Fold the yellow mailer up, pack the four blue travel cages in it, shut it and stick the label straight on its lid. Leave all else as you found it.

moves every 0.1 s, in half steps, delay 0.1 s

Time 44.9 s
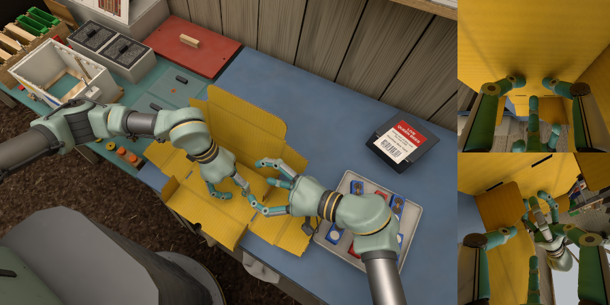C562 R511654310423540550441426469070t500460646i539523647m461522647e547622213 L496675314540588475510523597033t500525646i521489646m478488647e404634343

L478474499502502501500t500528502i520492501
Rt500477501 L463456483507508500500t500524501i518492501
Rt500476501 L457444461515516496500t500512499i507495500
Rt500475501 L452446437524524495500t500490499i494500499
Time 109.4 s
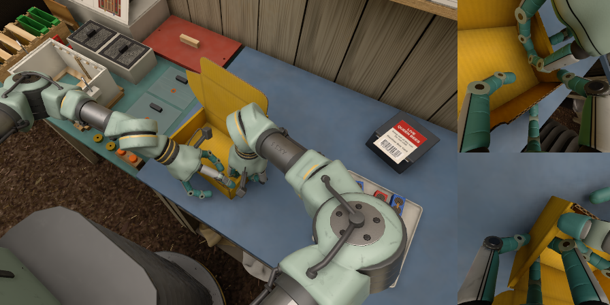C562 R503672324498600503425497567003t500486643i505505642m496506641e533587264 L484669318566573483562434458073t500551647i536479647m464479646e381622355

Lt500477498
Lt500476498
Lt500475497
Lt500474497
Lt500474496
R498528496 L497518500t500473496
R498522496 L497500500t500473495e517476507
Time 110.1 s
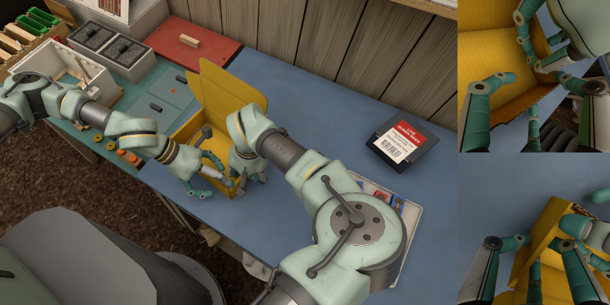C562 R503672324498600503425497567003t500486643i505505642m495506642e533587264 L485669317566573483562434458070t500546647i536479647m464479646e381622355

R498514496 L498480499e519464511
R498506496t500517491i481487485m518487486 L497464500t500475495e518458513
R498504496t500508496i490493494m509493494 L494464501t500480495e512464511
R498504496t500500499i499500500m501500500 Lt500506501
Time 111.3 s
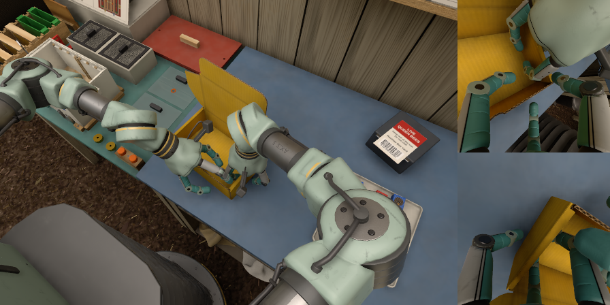C562 R503673324498600502425497566036t500471646i521513646m479513645e533587264 L484662318562577485566438458068t500542647i536479647m464479646e384615357

R498494499m498501501 L488482506t500490500i492505500m508505500
R496490502 L470458520t500488500i489506500m510506500
R494480501 L448426536t500487500i489506500m510506500
R494470501m499500500 L431406546t500494500i494504500m509505500
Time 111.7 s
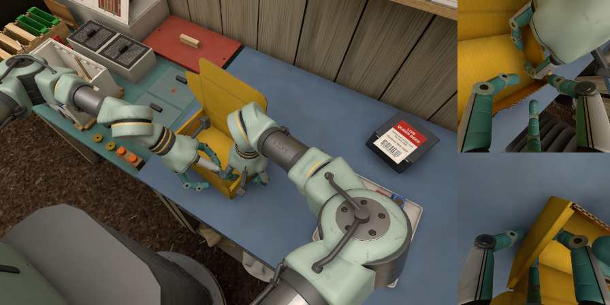C562 R503672324497600502425496566039t500472646i524514647m477514646e533586264 L482659320562577485566438458050t500532647i529483647m471483647e382613358

R496462499 L421398553499502504500t500494500i495503500m504502500
R498460499 L414400559497504510500t500497500m504502500
R498456499 L411404563495506516500t500493498i492505497m507504497
R500450497 L406412567495506521500t500499500i499501500m501501500
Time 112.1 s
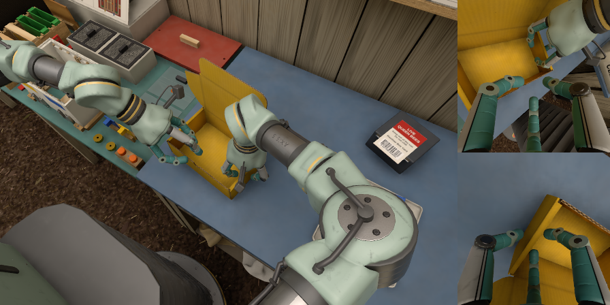C562 R502666324498600502425497566039t500472646i524514647m476514646e533583264 L468642329560578484567440457036t500525647i523487647m477487647e368601360

R500444497 L399420567495508521500m500500501
R500442497t500499500i501501500m499500500 L391428564495508521500i502499501
R507440488t500493500i507504500m494503500 L382436555495508521500
R516434475 L376444547495508521500
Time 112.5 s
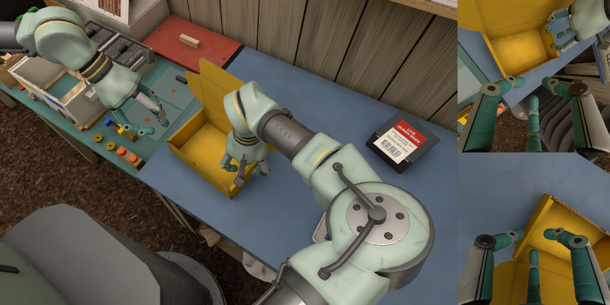C562 R502658324498600503425496566040t500472646i524514647m476514646e533578263 L450629341550584479572446456034t500524647i521488647m478487647e353589359

R534432453m495503500 L375454527495508521500
R548432431500498500500 L379464505495508521500
R567440415498498499500e540456415 L395474484496506519500
R579450409498496499500e540460405 L416482473497506518500
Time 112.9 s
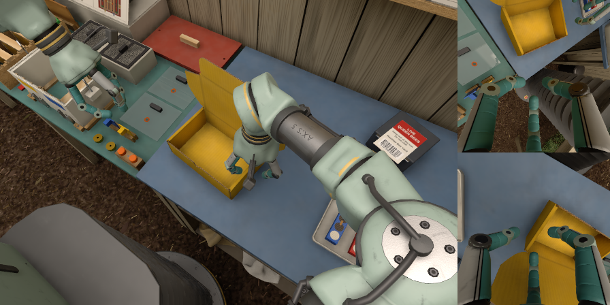C562 R508646317498600503425497566054t500465646i530518647m470517647e537570255 L429622345539588474576453455034t500525647i521488647m478487647e338583354

R591464413497496498500 L445490474498504513500
R601476423 L470496483
R605486438497496498500 L490498493
R605494456
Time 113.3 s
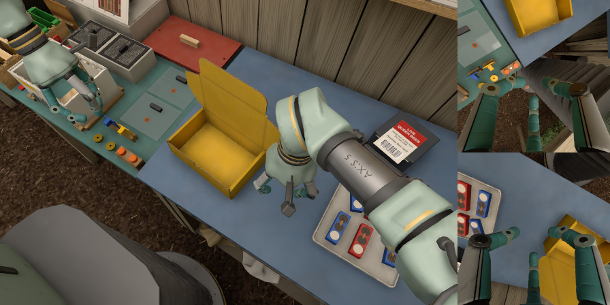C562 R524640303499600502424498565054t500465646i530518647m470518647e544564238 L419620342532590472578458454034t500525647i521488647m478487647e332581350

R593498472
R578500485500498497500
R552502494
R527500497500498497500
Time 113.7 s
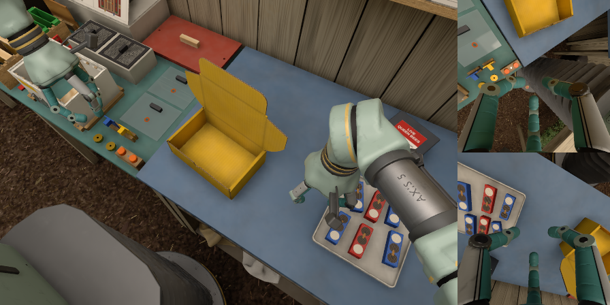C562 R539640298499600501423499563054t500465646i530518647m470518647e547565230 L419621342532591472578458454034t500525647i521488647m478487647e332581350

hold
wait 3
R500498497
R501498496 L498498496
hold
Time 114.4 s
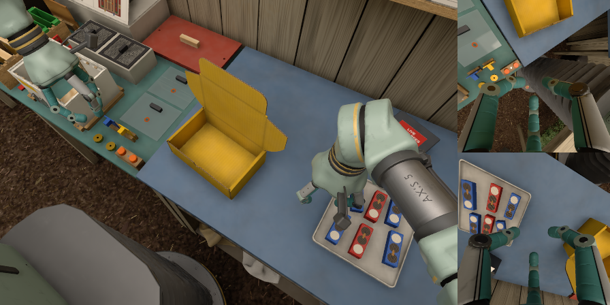C562 R541641298500600501422500563054t500465646i530518647m470518647e547565229 L419621342532591472578458454034t500525647i521488647m478487647e332581351

hold
R500498497
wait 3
R496498492 B502500501
R495498484 B505500502
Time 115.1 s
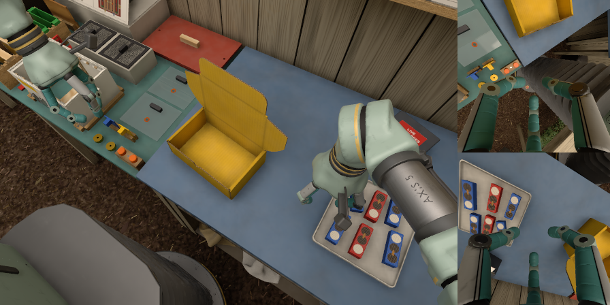C562 R542641298500600501422500563054t500465646i530518647m470518647e548565229 L419621341532591472578458454034t500525647i521488647m478487647e331581350

R493498475500502500500 B509500504
R493500470 B511499506
R489500464 B514499507
R485498459500502500500 B515499507
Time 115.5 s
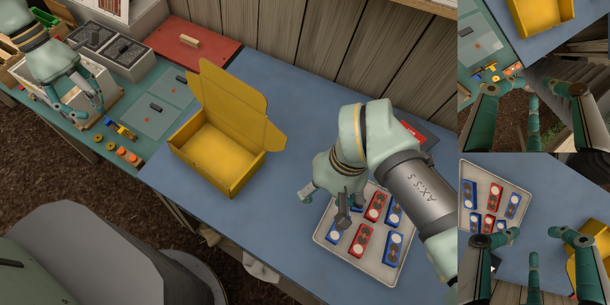C562 R542641299500600501422500562054t500465646i530518647m470518647e550566230 L420621344532591472579458455034t500525647i521488647m478487647e332581352

R486496455500504500500 B515500507
R485496457 B514500507
R485496459500504500500 B513500507
R487498468 B511499505
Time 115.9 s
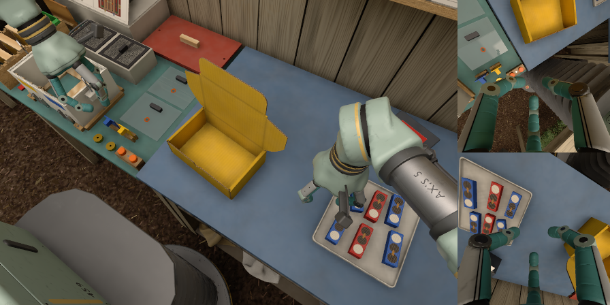C562 R542641299500600501422500562054t500465646i530518647m470518647e555565231 L421621349532591473580458456034t500525647i521488647m478487647e333581355

R492498477 B507499504
R496498485 L500496497
hold
hold
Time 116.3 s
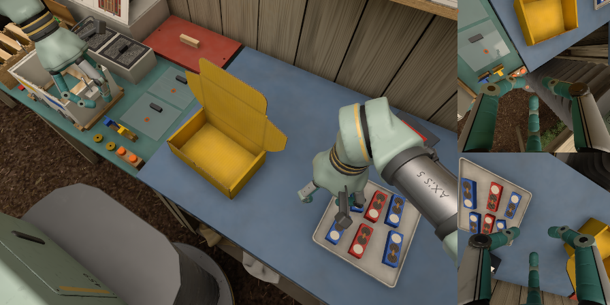C562 R542641299500600501422500562054t500465646i530518647m470518647e558566231 L422621351533591473580458457034t500525647i521488647m478487647e334581356

hold
hold
hold
hold
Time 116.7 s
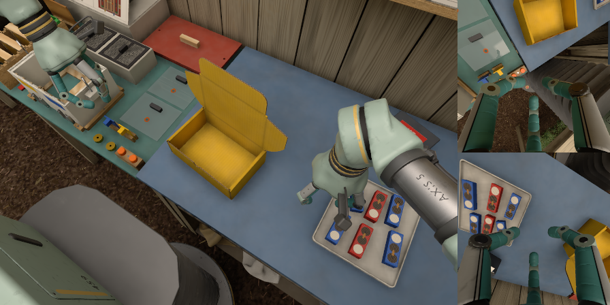C562 R542641298500600501422500562054t500465646i530518647m470518647e558566231 L421620351533591473580458457034t500525647i521488647m478487647e334581356

hold
hold
R521516481500498500500t500498500i501500500m498501500
R545538469500496500500
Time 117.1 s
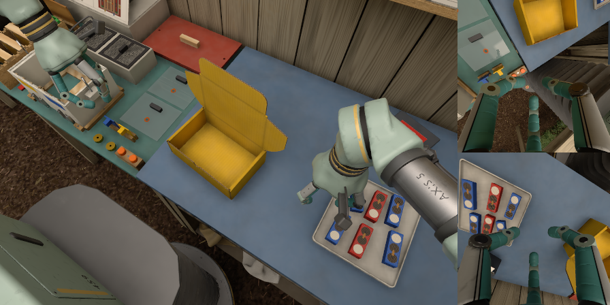C562 R542641298500600501422500562054t500465646i530518647m470518647e558566231 L421620351533591473580458457034t500525647i521488647m478487647e334581356

R566568454500496500500
R566582454500494500500
R553590462
R533584475500494500500
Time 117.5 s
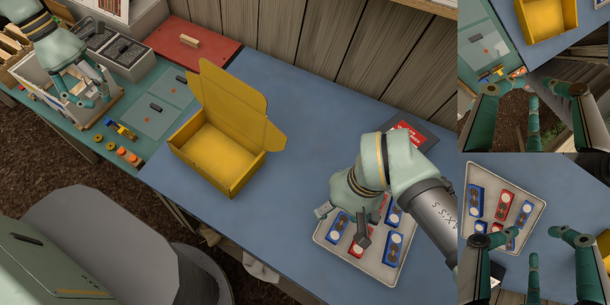C562 R552652292500600500420500560057t500463646i531518647m468519647e560572225 L421620351533591473580458457034t500525647i521488647m478487647e334581356

R514556488
R504526495
R500504497
hold
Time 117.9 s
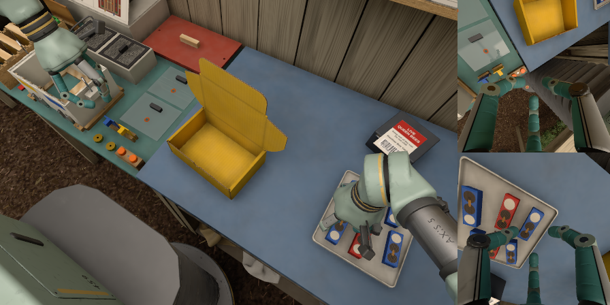C562 R555662290500600500419500558057t500463646i531518647m468519647e561578224 L422620351533591473580458457034t500525647i521488647m478487647e334581356

hold
R500518497t500502500i497498499m503498499
R501538496t500505499i492496498m507496498
R502556494t500501500i498499500m502499500
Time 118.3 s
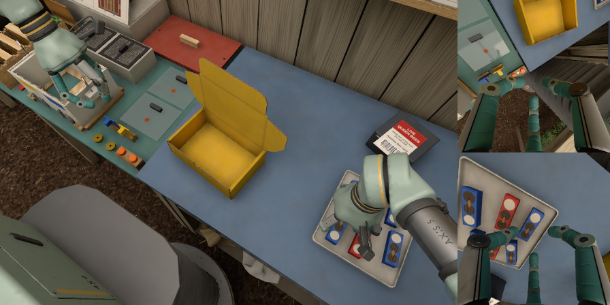C562 R555663290500600500419500558055t500464646i530517646m469518646e561578223 L421620351533591473580458457034t500525647i521488647m478487647e334581356

R502558494i502501501m499500501e501526516
R502552497i504502501
R500540497
R500524497
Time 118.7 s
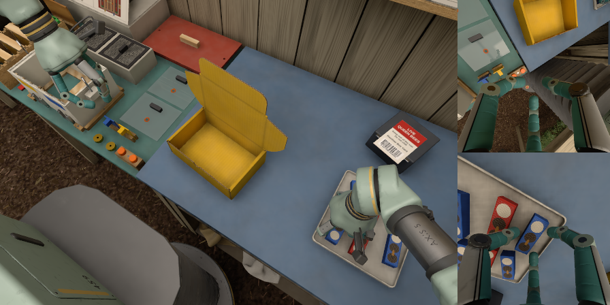C562 R556673289500600500419500558053t500465646i530517647m470517647e561583225 L421621351533591473580458457034t500525647i521488647m478487647e334582356

hold
hold
Rt500503500i496498500m504498500
Rt500504500m505498500
Rt500504500i496497500m505498500
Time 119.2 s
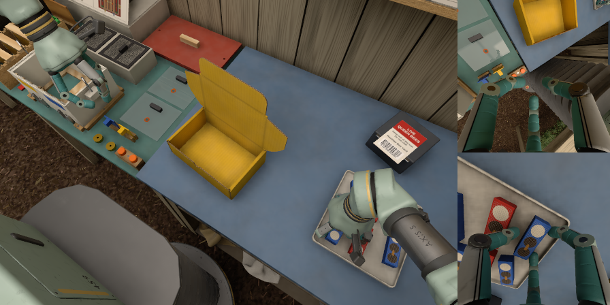C562 R556675289500600500419500558053t500465646i530517647m470517647e561584226 L421620351533591473580458457034t500525647i521488647m478487647e334582356

Rt500504500i496497500m505497500
Rt500504500i496497500m505497500
Rt500504500i495498500
Rt500504500i495498500m505497500
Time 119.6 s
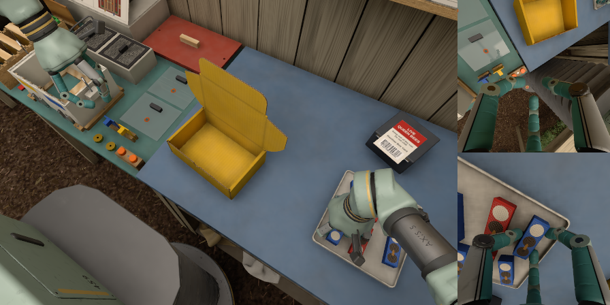C562 R556675289500600500419500558041t500471646i525514647m476514647e561584226 L421620351533591473580458457034t500525647i521488647m478487647e334582356

Rt500499500i495497500m500499500
Ri495497500
Ri495496500
Ri495496500
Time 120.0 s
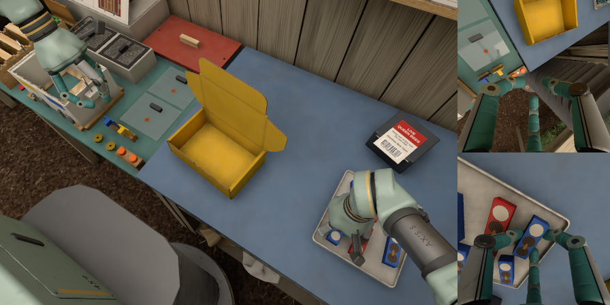C562 R556675289500600500419500558037t500470647i520512647m478513647e561584226 L421620351533591473580458457034t500525647i521488647m478487647e334582356

Rt500502500i498498499m503498499
Rt500506498i495496496m508496497
Rt500510497i491494494m512494495
Rt500511497i491493495m510494496
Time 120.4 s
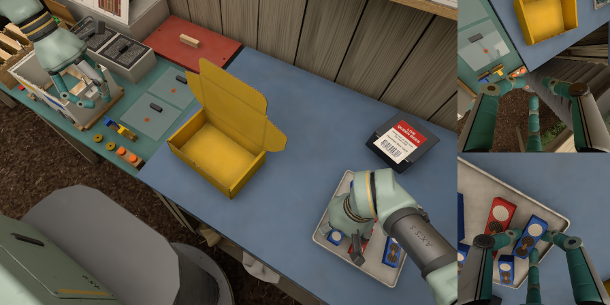C562 R556675289500600500419500558033t500470647i517511647m480512646e561584226 L421620351533591473580458457034t500525647i521488647m478487647e334582356

Rt500511497m505495498
Rt500509497i493493496m505495497
hold
Ri494493497
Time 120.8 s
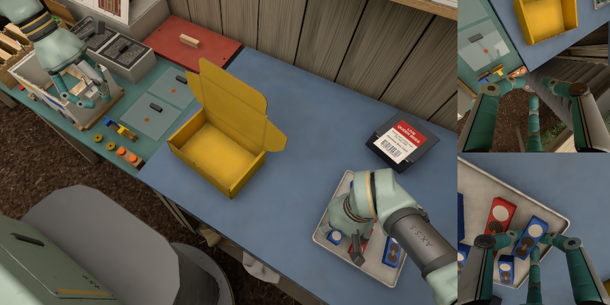C562 R556675289500600500419500558026t500471647i513511645m486511644e561584226 L421620351533591473580458457034t500525647i521488647m478487647e334582356

hold
R498492499i496493498
R494468501i497493497m503495498
R485438504
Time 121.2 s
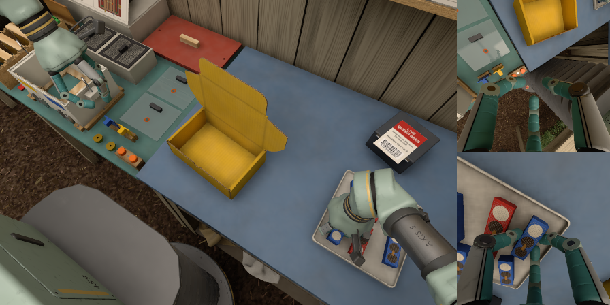C562 R556675289500600500419500558025t500471647i511510645m487510644e561584226 L421620351533591473580458457034t500525647i521488647m478487647e334582356

R463410513500502500500
R438400524
R412408539500504500500
R392422552500504500500t500510497i497492498m502495499e484452573
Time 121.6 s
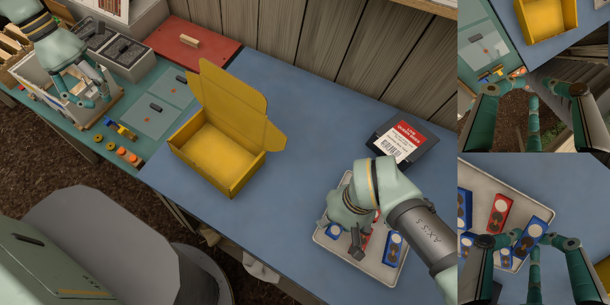C562 R551663291500600500419500559025t500471647i511510644m487510644e561578225 L422620351533591473580458457034t500525647i521488647m478487647e334582356

R382442562500506500500e480462592
R379456570500506500500
R377470573499506502500
R379478577
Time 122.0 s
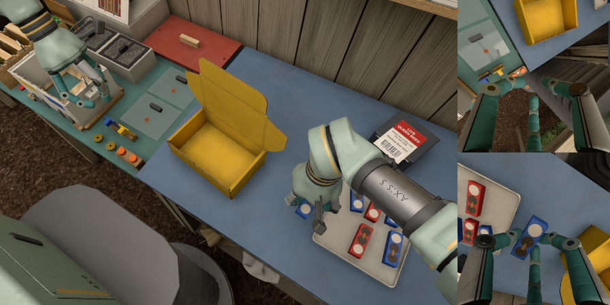C562 R532652301501600500421500561025t500471647i512510645m487510644e558571238 L421620351533591473580458457034t500525647i521488647m478487647e334581356

R378484581500504500500
R381490584500504500500
R381496587500506500500i497491496m501494498
R385500589502506501500e424504620
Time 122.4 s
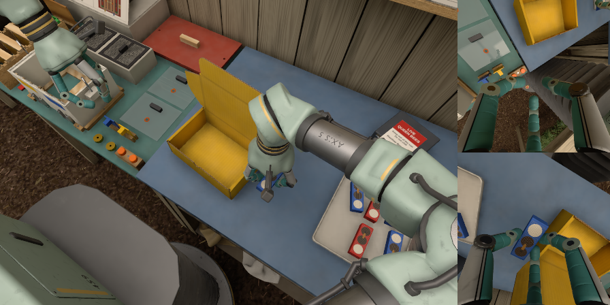C562 R512649314501600500423501564025t500470647i512510645m487510644e550570259 L421621351533591473580458457034t500525647i521488647m478487647e334581356

R386506590e417510615
R391510591502504501500
R395518592i498492497m501495499
R405524592
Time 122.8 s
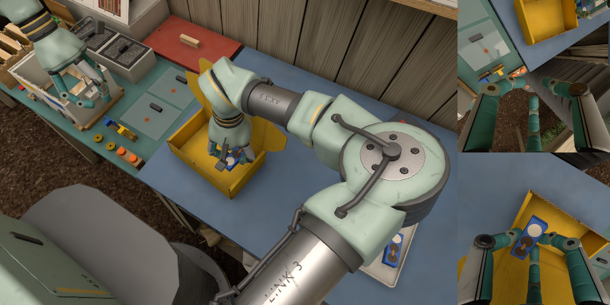C562 R492650330500600499425501566025t500470647i512509644m487509644e536571279 L421621351533591473580458457034t500525647i521488647m478487647e334581356

R421532583
R441532570
R464524543
hold
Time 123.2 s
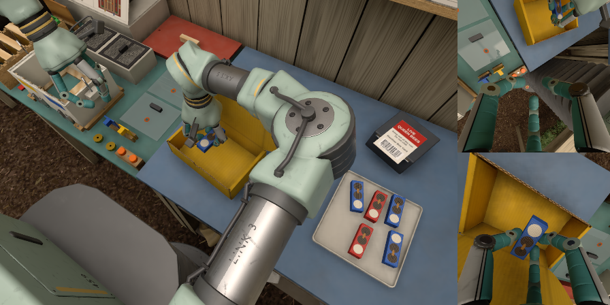C562 R477655345500600499425501566025t500470647i512509644m487509644e520577293 L421621351533591473580458457034t500525647i521488647m478487647e334581356

hold
R502496497t500511496i499491498m500495499
hold
R501502498
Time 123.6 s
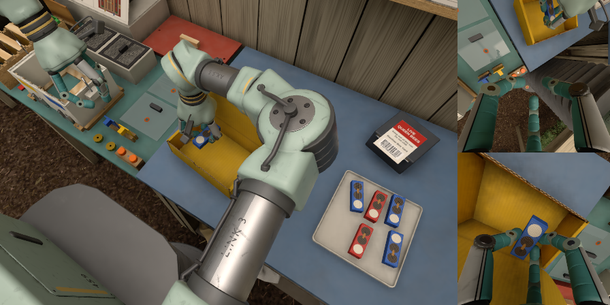C562 R475657348500600500425500566025t500470647i512509644m487509644e518579295 L421620351533591473580458457034t500525647i521488647m478487647e334581356

R500524497
R498552496500498500500
R498572496
R498578496500496500500
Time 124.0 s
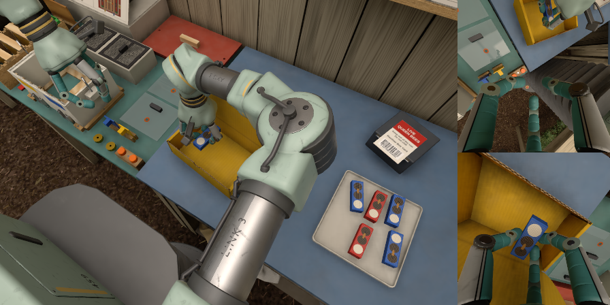C562 R475661348500600500425500566025t500470647i512509645m487509644e518581296 L421620351533591473580458457034t500525647i521488647m478487647e334581356

R500568497
R499556494t500508497i498495498m500496499
R501534496t500503499i500498500m500499500
Rt500499500i501500500m499500500
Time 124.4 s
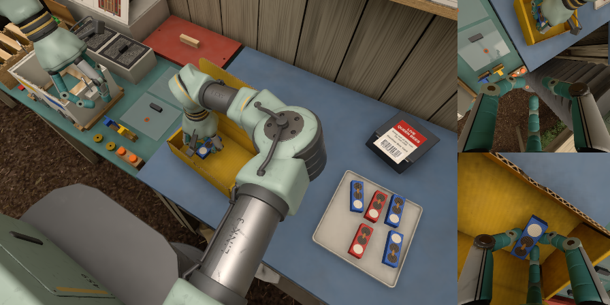C562 R474673348500600499424500565025t500470647i512509645m487509644e517590297 L421621351533591473580458457034t500525647i521488647m478487647e334581356

Rt500498500i502501500m498501500
Rt500497500i503502500m496502500
Rt500496500i504502500m495502500
Rt500493499i514507501m487506501
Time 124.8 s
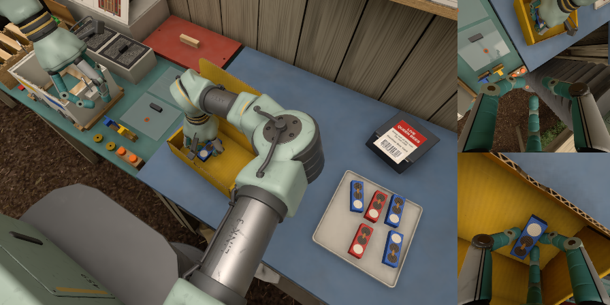C562 R474676348500600500424500565030t500467647i514510645m485510644e516591297 L421620351533591473580458457034t500525647i521488647m478487647e334581356

Rt500497500i514506502m488506502
Rt500501500m490505502
Rt500504500i506502501m494503501
Ri503501500m497501501
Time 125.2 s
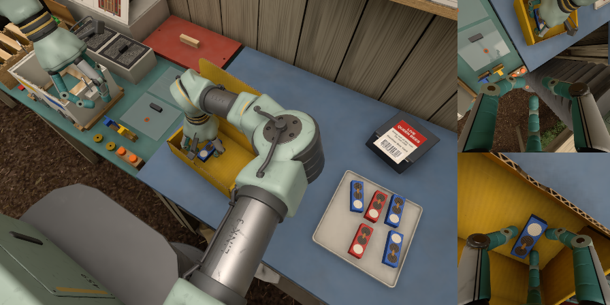C562 R474676348500600500424500565051t500463647i527516646m473516646e516591297 L421620351533591473580458457034t500525647i521488647m478487647e334581356

hold
hold
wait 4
R502462494t500498500i502501500m498501500
R504426491
